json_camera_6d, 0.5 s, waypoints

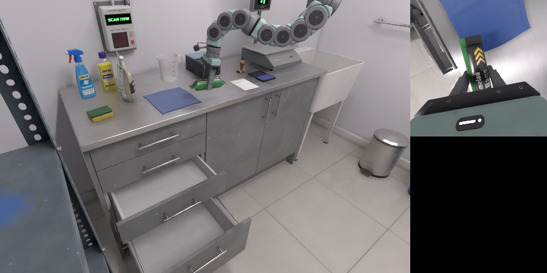R 9 -258 1171, -16 83 53, -36 -55 75, 50. Base. Camera 1457, 2 -81 -58
{"arm": {"position": [0.009, -0.258, 1.171], "rotation": [-0.917, 0.071, -0.392, -0.364, -0.552, 0.750], "gripper": 0.050}, "base": [0.000, 0.000, 0.000]}

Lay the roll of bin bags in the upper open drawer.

{"arm": {"position": [0.010, -0.258, 1.170], "rotation": [-0.917, 0.071, -0.392, -0.363, -0.552, 0.751], "gripper": 0.038}, "base": [-0.012, 0.149, 0.112]}
